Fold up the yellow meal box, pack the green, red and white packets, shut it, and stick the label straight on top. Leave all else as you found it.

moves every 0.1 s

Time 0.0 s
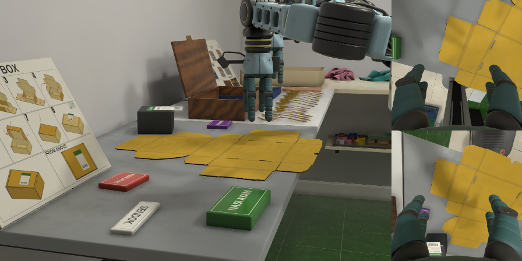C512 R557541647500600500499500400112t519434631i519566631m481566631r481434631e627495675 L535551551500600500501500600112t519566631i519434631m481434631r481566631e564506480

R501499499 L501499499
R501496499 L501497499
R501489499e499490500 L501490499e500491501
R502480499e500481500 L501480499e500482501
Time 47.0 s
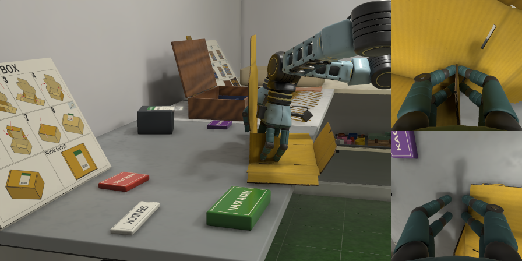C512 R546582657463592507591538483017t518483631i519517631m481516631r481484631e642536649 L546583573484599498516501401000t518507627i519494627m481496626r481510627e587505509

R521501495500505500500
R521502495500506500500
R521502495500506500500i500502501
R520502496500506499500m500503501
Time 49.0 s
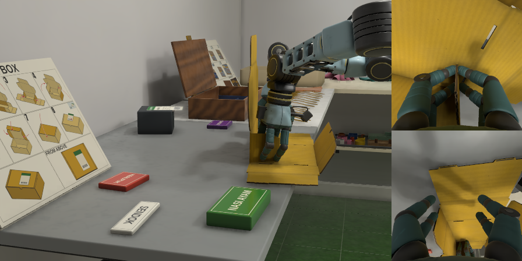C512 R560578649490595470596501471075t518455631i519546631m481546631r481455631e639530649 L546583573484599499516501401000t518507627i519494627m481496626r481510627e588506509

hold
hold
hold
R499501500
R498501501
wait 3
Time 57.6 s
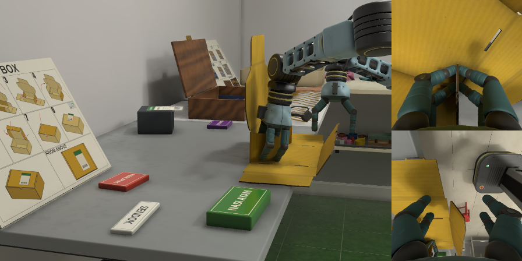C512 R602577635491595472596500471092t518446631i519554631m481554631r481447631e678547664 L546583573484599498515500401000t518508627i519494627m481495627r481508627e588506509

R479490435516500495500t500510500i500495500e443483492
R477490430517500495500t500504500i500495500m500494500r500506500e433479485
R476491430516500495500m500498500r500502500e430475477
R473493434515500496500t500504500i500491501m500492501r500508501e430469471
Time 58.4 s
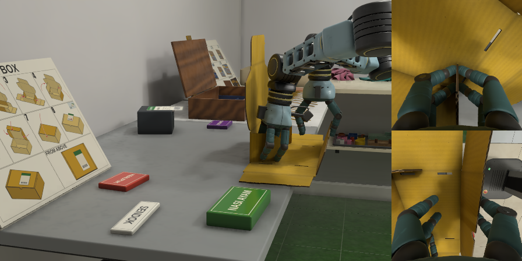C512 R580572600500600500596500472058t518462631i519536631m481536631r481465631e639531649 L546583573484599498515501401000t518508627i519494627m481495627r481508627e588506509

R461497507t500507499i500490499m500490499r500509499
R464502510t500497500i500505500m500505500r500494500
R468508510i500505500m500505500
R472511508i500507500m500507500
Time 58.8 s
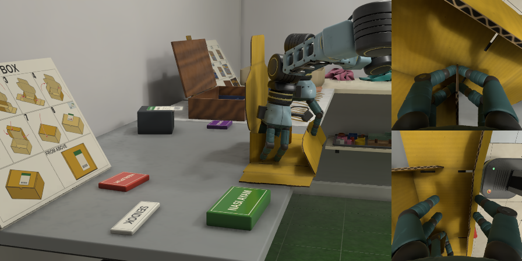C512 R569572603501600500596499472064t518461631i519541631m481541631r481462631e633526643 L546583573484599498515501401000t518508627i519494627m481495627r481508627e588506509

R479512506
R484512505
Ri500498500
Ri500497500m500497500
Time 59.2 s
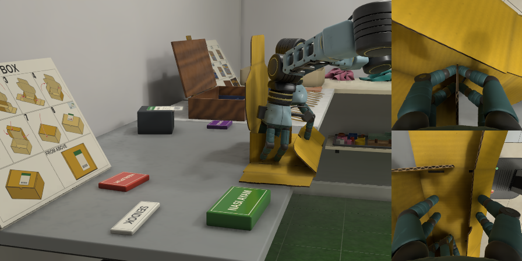C512 R564575604501600500596499472069t518460631i519545631m481545631r481460631e631525640 L546583573484599498515501401000t518508627i519494627m481495627r481508627e588506509

Ri500495500m500495500
Ri500493500m500494500
R498503501i500492500m500493501
Ri500492500m500492501
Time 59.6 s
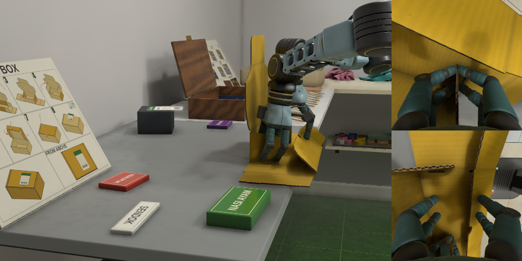C512 R564575604500600500596500472069t518460631i519545631m481545631r481460631e631525639 L546583573484599498515501401000t518508627i519494627m481495627r481508627e588506509

Ri500491500m500491501
Ri500490500m500490500
Ri500490500m500490500
Ri500490501m500489500
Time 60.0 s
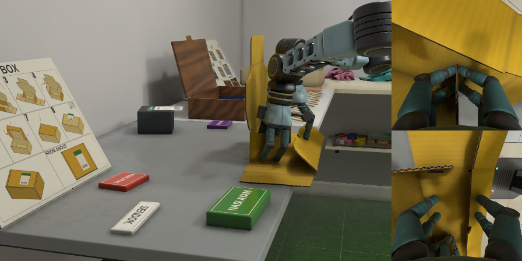C512 R564575604500600500596500472066t518460631i519543631m481543631r481460631e631525640 L546583573484599498516501401000t518508627i519494627m481495627r481508627e588506509

Ri500490500
Ri500490500m500489500
Ri500490500m500489500
Ri500490500
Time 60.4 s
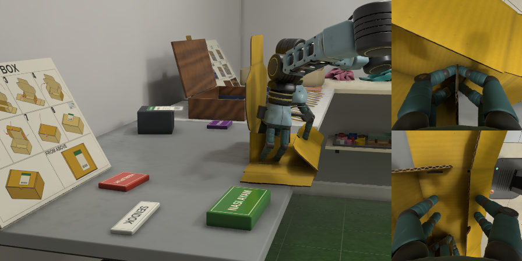C512 R565575604500600500596500472065t518460631i519541631m481541631r481460631e631525640 L546583573484599498516501401000t518507627i519494627m481495627r481508627e588506509

Ri500490500m500489500
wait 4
Rm500490499
hold
R498502500
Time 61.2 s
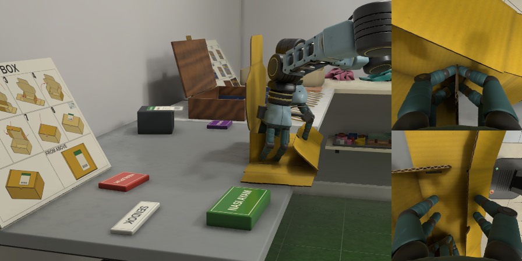C512 R565575604500600500596500472063t518460631i519539631m481540631r481460631e631525640 L546583573484599498516501401000t518507627i519494627m481495627r481509627e588506509

R502498498m500490499
R508493497t500498500i500494500m500492500r500498500
R517489494
R526488492t500496499i500501500m500499500r500496500
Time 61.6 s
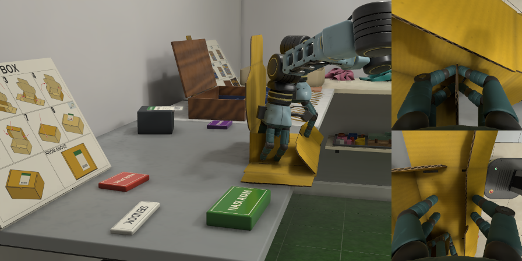C512 R568573603499600500596501472060t518458631i519535631m481534631r481459631e632526642 L546583573484599498516501401000t518507627i519494627m481495627r481509627e588506509

R533492490i500503500m500502500
R537499492499500500500t500497500i500509500m500506501r500496500
R542506507495500501500t500489500i500518500m500517501r500488500
R545510527491500502500m500518500
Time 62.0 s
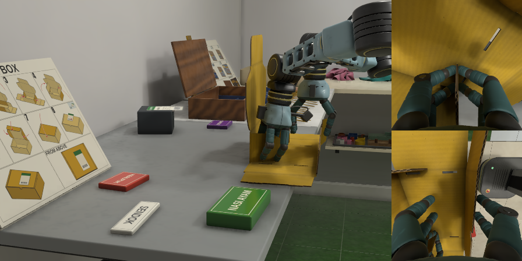C512 R580572602498600498596502472080t518450631i519546632m481544632r481451631e638529649 L546583573484599499516501401000t518507627i519494627m481495627r481508627e588506509

R541512548486500503500
R533512561483500503500m500507499
R527512568481500504500
R522511568482500504500
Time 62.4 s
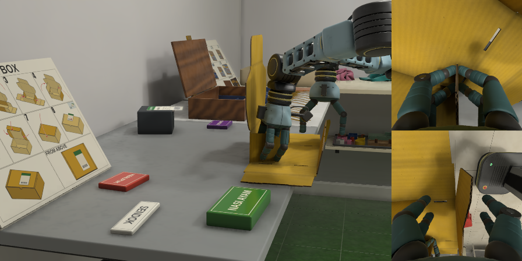C512 R590576618494598481596501472091t518446631i519553631m481554631r481446631e658532667 L546583573484599498516501401000t518507627i519494627m481495627r481509627e588506509

R515507550487500504500i500501500
hold
R502502510
hold
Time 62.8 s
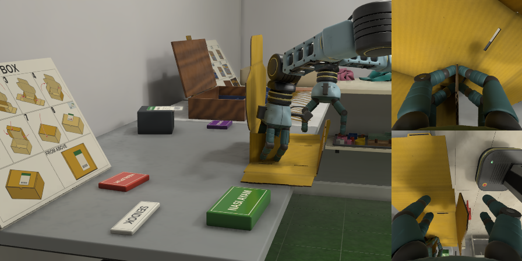C512 R594577631490595470596501472092t518446631i519554631m481554631r481446631e670530673 L546583573484599498516501401000t518507627i519494627m481495627r481509627e588506509

R499501500
hold
R493500505500499499500 L501515499
R481500515500498499500 L501516499
R470501518500497499500
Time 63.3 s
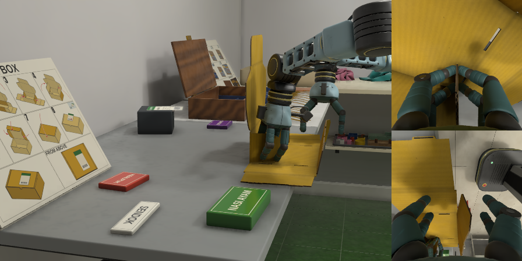C512 R592577633491595470596501473092t518446631i519554631m481554631r481446631e668530673 L546583573484599498516501401000t518507627i519494627m481495627r481509627e588506509

R463502512
R460503501
R459503492
R460505479505500500500
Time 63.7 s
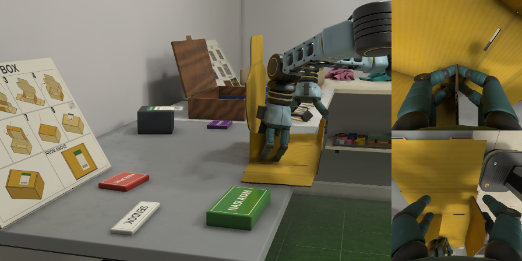C512 R581578635493595469597499475092t518446631i519554631m481555631r481446631e658530667 L546583573484599498516501401000t518507627i519494627m481495626r481509627e588506509

R462508461511501498500
R469510445516501497500
R479510436520501496500m500497501
R490509442518501497500m500495501
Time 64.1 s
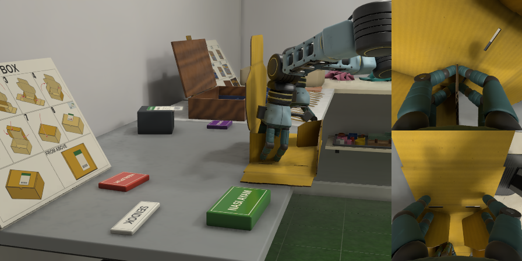C512 R570581621496598483597499475092t518446631i519554631m481555631r481446631e643530655 L546583573484599498516501401000t518507627i519494627m481495626r481509627e588506509

R500506459512501498500
R504503479
R505502492m500501500
R500500509497500501500m500502500e506504505
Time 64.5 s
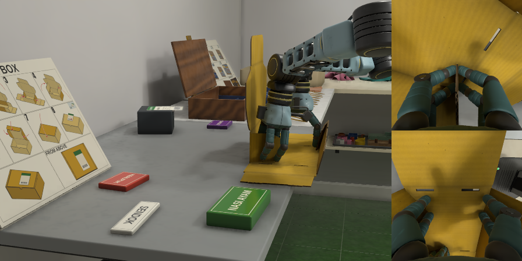C512 R570582611497600493597501474092t518446631i519554631m481551632r481446631e639530650 L546583573484599498516501401000t518507627i519494627m481495626r481508627e588506509

R495496530490500502500
R496492551484500504500m500504499
R503490565481500505500m500504499
R508491558483500505500
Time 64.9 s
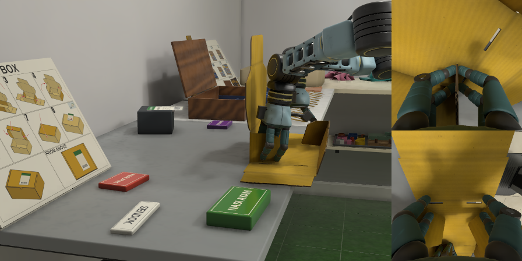C512 R570580624495598479597500474092t518446631i519554631m481554631r481446631e646531657 L546583573484599498516501401000t518507627i519494627m481495627r481508627e588506509

R506494538m500501500
hold
L501516499
R499501500500500500500
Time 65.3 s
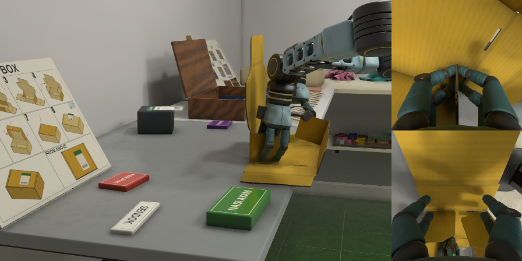C512 R572578633492595470597501474092t518446631i519554631m481555631r481446631e651530662 L546583573484599498516501401000t518507627i519494627m481495627r481508627e588506509

hold
hold
R499501500
hold
Re500512493
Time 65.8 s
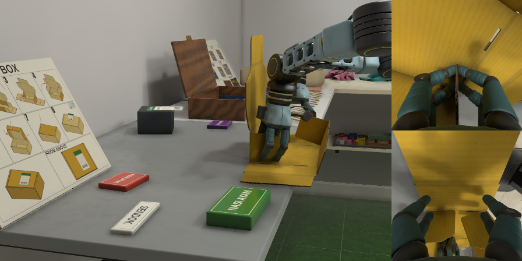C512 R572578633491595470597501474092t518446631i519554631m481555631r481446631e651530662 L546583573484599498516501401000t518507627i519494627m481495626r481508627e588506509

Re500523484
Re499530477
Re498531472
Re496530468
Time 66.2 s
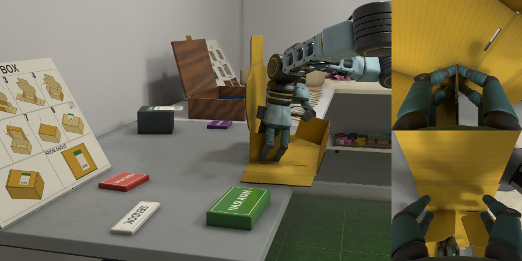C512 R572578633491595470597501474092t518446631i519554631m481555631r481446631e651538656 L546583573484599498516501401000t518507627i519494627m481495626r481508627e588506509

Re495528465
R499502500e494525462
R505499507503497502500t500513500i500489500m500488500r500512500e501518478
R515494521506492505500e516511502
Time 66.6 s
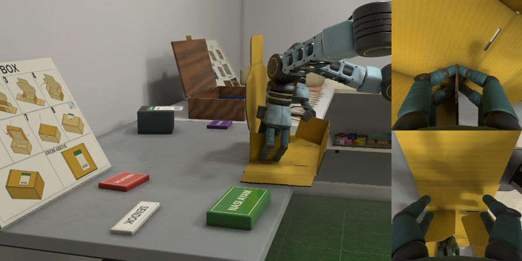C512 R572578634491595470597501475088t518448631i519553631m481553631r481447631e650547646 L546583573484599498516501401000t518507627i519494627m481495626r481508627e588506509

R522490529509487509500t500512500i500489500m500488500r500512500
R524490529511484511500i500490500m500490500r500510500
R521491522512483512500t500505500i500496500m500495500r500505500
R517492515512482512500i500496500m500495500r500505500
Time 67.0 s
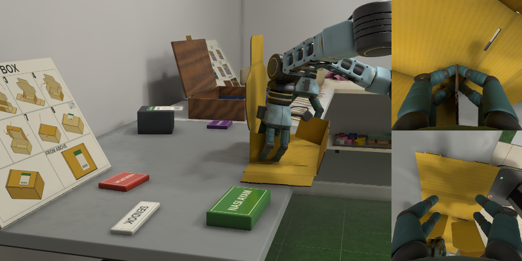C512 R579574643483596479598515491064t518460631i519540631m481540631r481461631e659549652 L546583573484599498516501401000t518507627i519494627m481495626r481508627e588506509

R515493510511482512500
R514494508511482511500t500506500i500490499m500490499r500510499
R513494508511483512500t500502500i500497500m500497500r500503500
R513494508511483512500t500499500i500499500m500501500r500499500
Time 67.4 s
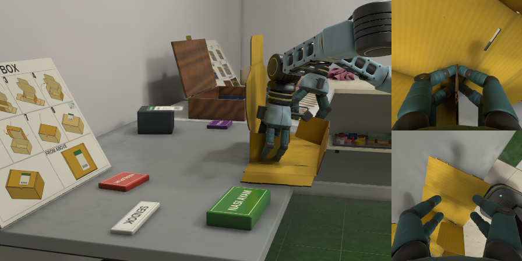C512 R584572646473595487595529514053t518466631i519535631m481534631r481467631e669549658 L546583573484599498516501401000t518507627i519494627m481495626r481508627e588506509

R513497507511483512500
R514501505511482512500e534502510
R515508503512482512500i500501500m500501500
R517513501512483512500
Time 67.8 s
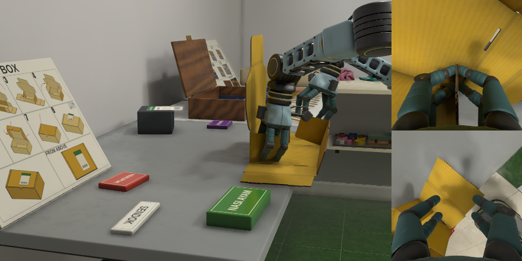C512 R589572649461592493585539536057t518463631i519536631m481537631r481463631e680550662 L546583573484599498516501401000t518507627i519494627m481495626r481508627e588506509

R518517499512483512500
R518519499511483512500
R518520498511482512500
R518520499511482512500
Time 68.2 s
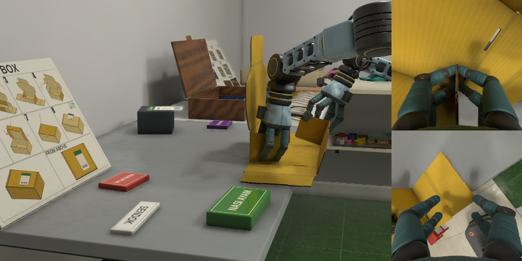C512 R595577649449586496570544557058t518463631i519537631m481537631r481463631e695549664 L546583573484599498516501401000t518507627i519494627m481495627r481508627e588506509

R518520499511482512500
R518520499511483512500
R517520499512483512500
R517520499512483512500
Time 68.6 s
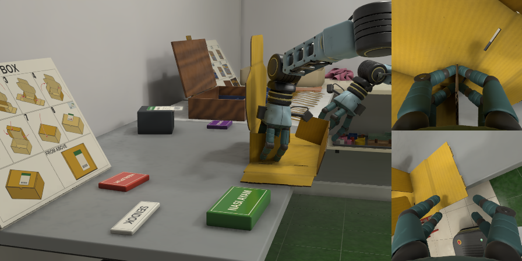C512 R600582648440580495553544573058t518463631i519537631m481537631r481463631e709544665 L546583573484599498516501401000t518507627i519494627m481495627r481508627e588506509

R517521499511483512500
R518521499511483512500
R515517499509485510500
R509511499
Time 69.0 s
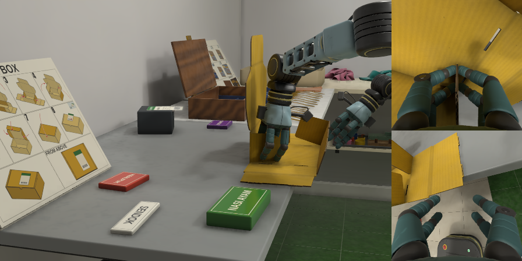C512 R607589648429570492528539588058t518463631i519537631m481537631r481463631e719538665 L546583573484599498516501401000t518507627i519494627m481495627r481508627e588506509

R503505499503496503500
hold
hold
R498501500
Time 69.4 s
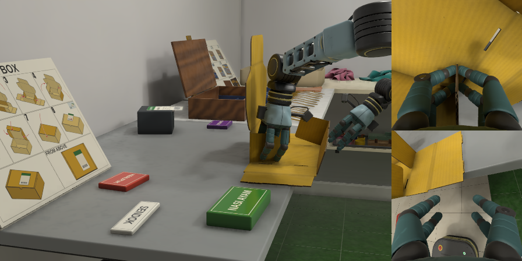C512 R608590648428568491524538590058t518463631i519537631m481537631r481463631e721536665 L546583573484599498516501401000t518507627i519494627m481495627r481508627e588506509

R498505500
R498523500
R496540501
R483538504
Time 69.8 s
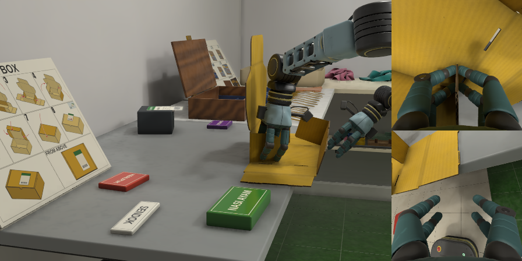C512 R607598648428568491524538589058t518463631i519537631m481537631r481463631e720539663 L546583573484599498516501401000t518507627i519494627m481495627r481508627e588506509

R470520508
R471490507
R481464504
R490449496
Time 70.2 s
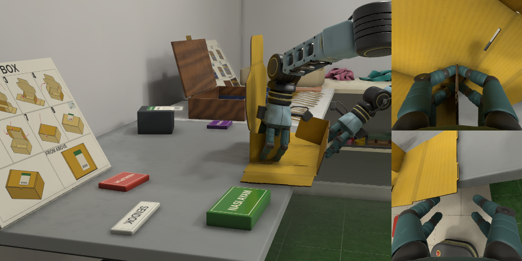C512 R600594650428568491524538589058t518463631i519537631m481537631r481463631e713542664 L546583573484599498516501401000t518507627i519494627m481495626r481508627e588506509

R492444487500500499500
R489446477499499496500
R487450471498496493500
R487462476497491490500
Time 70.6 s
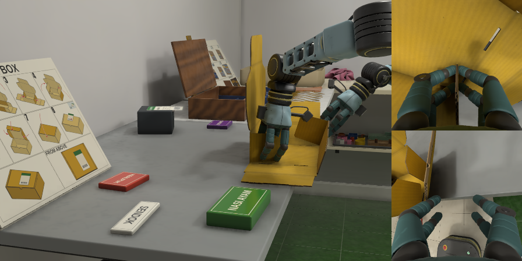C512 R598579645430571490524537589056t518464631i519537631m481537631r481463631e710540668 L546583573484599498516501401000t518507627i519494627m481495626r481509627e588506509

R488474484495487489500
R489483492494483488500
R490487495493482488500
R490487496493481487500t501498501
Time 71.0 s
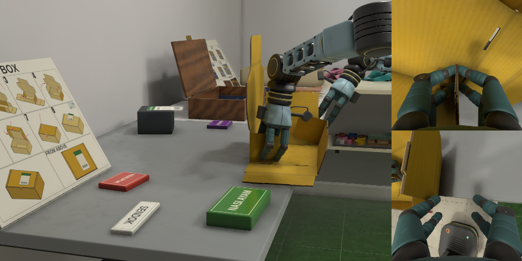C512 R595572640444579473513540591057t518464631i519537631m481537631r481463631e700537672 L546583573484599498516501401000t518507627i519494627m481495626r481509627e588506509

R489487495493481488500
R489487494493481488500
R486488495494482488500
R472489499496486490500
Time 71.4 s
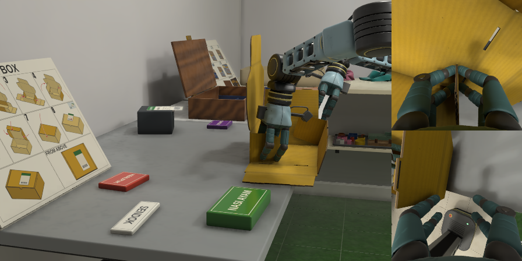C512 R592568639463583458500546589058t519463632i519537631m481537631r481463631e688538673 L546583573484599498516501401000t518507627i519494627m481495626r481509627e588506509

R459490503498491492500t500499499
R463493503499495495500
hold
hold
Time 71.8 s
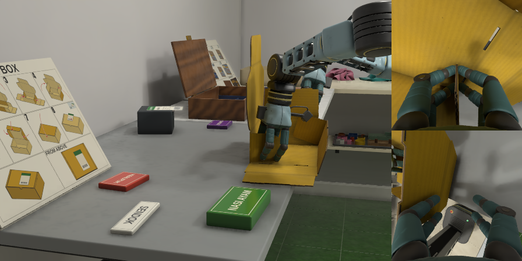C512 R582566640471584454497547588058t519463631i519537631m481537631r481463631e672538669 L546583573484599498516501401000t518507627i519494627m481495626r481509627e588506509

hold
Rt499499500
hold
hold
R499500495498507497500t500493500i500506500m500506500r500494500 L501517499
